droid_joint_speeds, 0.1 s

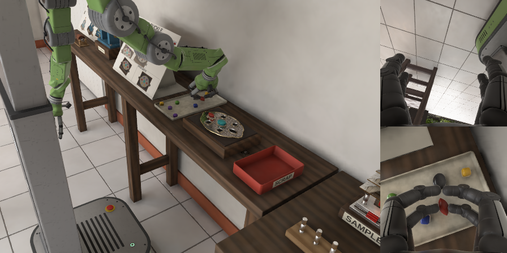R joints -10 15 21 39 54 -75 35, 573 13 816, 15 52 -84, 96 -28 0, 1, tips 18 -11 128, 18 6 127, -18 15 131, -18 -15 131. L joints 90 -3 17 24 134 43 -148, -7 440 592, -34 8 -94, 24 -96 -17, 126, tips 18 74 147, 18 -74 147, -18 -74 147, -18 74 147. Torso joints 829. Base. Camera -211 -1054 1478, 48 70 -53, 84 -55 3

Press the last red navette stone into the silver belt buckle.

[0.00, -0.19, 0.27, 0.18, 0.04, -0.27, 0.24, 1.00, 0.000, -0.013, 0.012, 0.000, 0.032, 0.014, 0.000, 0.029, 0.021, 0.000, -0.030, 0.018, 0.00, 0.00, 0.00, 0.00, 0.00, 0.00, 0.00, 0.00, 0.000, 0.000, 0.000, 0.000, 0.000, 0.000, 0.000, 0.000, 0.000, 0.000, 0.000, 0.000, 0.000, 0.000, 0.000, 0.00]
